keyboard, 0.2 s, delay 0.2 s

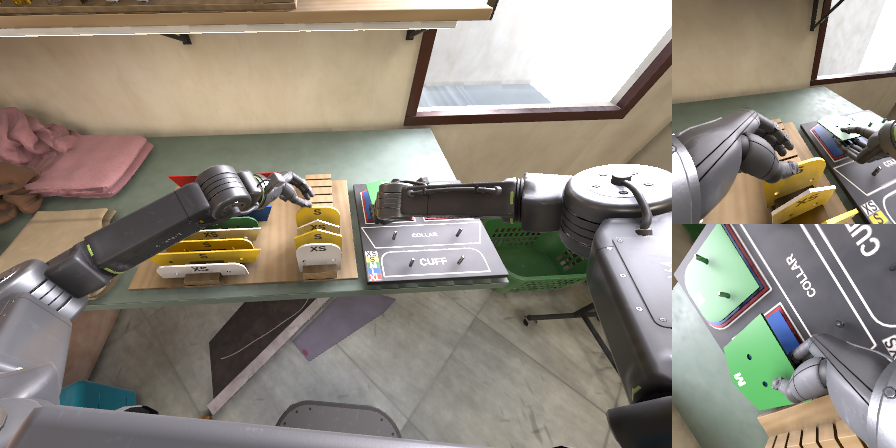R 126 509 497, -17 30 94, 29 93 -24, 0, tips 14 35 103, 18 46 105, 4 42 105, -11 38 102, -23 41 92. L -63 427 415, 66 75 4, 5 0 -100, 14, tips 12 -26 105, 19 -52 105, 5 -53 105, -8 -33 56, -18 -33 50. Base. Head 4 51. Camera 582, 0 78 63, 100 0 0

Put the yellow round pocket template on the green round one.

R> f9 k2 l1 L> d6 f11 w1 x10 thumb 0 -4 0 index 0 4 0 middle 0 4 0
